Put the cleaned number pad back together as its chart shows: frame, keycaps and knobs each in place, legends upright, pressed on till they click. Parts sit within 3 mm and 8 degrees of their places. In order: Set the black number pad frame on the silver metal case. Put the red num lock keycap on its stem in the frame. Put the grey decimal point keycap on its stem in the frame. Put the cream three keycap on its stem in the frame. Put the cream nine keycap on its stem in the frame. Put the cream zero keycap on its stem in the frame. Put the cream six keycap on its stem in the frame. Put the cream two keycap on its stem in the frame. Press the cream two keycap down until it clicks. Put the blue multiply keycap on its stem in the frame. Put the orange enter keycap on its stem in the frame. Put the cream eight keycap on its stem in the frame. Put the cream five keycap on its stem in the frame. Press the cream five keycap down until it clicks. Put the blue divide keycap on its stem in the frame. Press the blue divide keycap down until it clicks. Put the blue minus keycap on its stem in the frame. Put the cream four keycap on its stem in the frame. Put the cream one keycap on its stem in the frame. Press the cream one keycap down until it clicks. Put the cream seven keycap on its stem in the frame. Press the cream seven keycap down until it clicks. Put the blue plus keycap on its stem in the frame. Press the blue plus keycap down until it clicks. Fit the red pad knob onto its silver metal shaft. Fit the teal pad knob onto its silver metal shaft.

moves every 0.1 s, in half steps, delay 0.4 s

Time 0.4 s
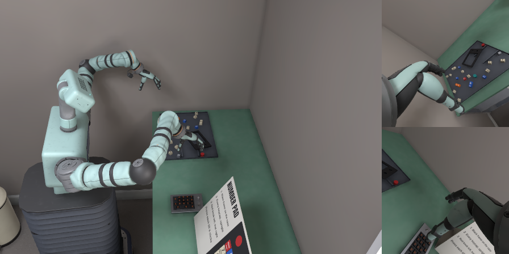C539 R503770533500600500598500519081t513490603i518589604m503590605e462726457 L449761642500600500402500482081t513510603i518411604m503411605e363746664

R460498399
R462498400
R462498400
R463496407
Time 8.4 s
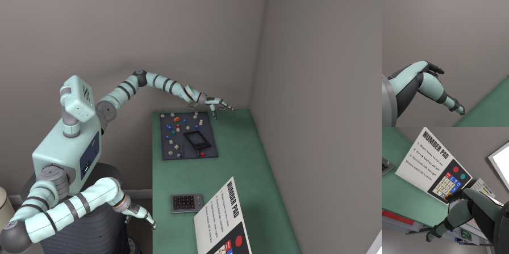C539 R460770435500600500598500480081t513490603i518589604m503590605e379728392 L546766595561574471425565510061t513511603i513411604m505463563e437747644

L455572509532544518500
L450570524532538527500
L448564538532530531500e514474483
L448554547532524531500e513476485
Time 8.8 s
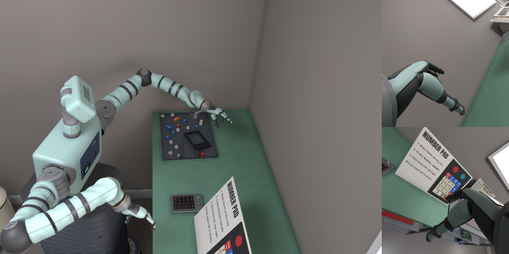C539 R460769435500600500598500480081t513490603i518589604m503590605e378729393 L545779588553577465439564547061t513511603i513411604m505463563e442744641

L451542550531520528500e509476486
L456532547525514527500
L464520543520510523500
L472512535517506518500
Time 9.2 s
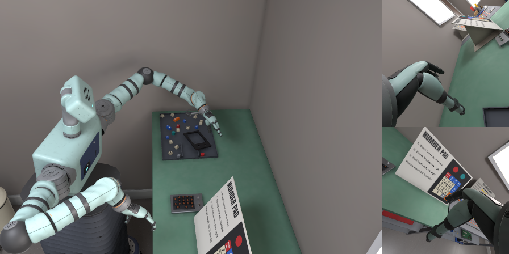C539 R460769435500600500598500480081t513490603i518589604m503590605e378729392 L534796593529592473447539576061t513511603i513411604m505463563e444739638

L480506523511502512500
L489500509506502506500
hold
L498496499500500500500
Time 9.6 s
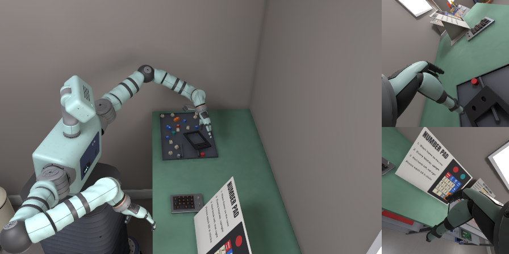C539 R460769435500600500598500480081t513490603i518589604m503590605e378728393 L524804604508599490452513587061t513511603i513411604m505463563e445736637

hold
hold
hold
hold
